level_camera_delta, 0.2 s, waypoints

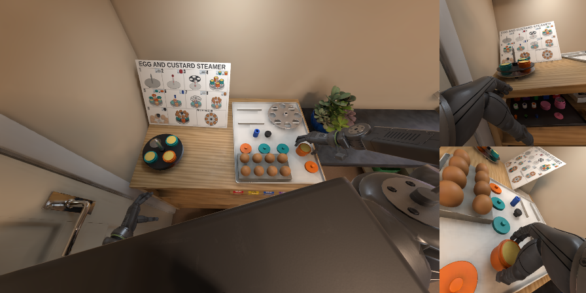R 392 589 329, 0 100 0, -76 0 66, 63, tips 12 2 105, 20 77 106, 6 76 106, -8 34 56, -18 33 50. L -265 622 84, 48 78 41, 33 27 -90, 81, tips 13 10 103, 18 -89 104, 3 -90 105, -11 -90 102, -24 -88 86. Base. Head -15 60. Camera 631, 0 87 50, 100 0 0

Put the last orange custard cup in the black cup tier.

R500501499500500500493t500504500i500497500m500495500r500500500l500500500 L500500500 B500500500
